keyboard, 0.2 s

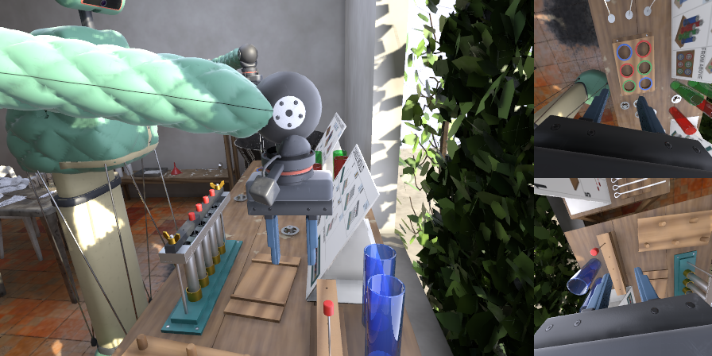R 19 256 398, 0 100 0, -99 0 16, 40. L -78 141 1473, 0 100 0, 85 0 -53, 50. Camera 510, -2 32 95, 100 7 0

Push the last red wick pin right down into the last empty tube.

R> d25 f1 s31
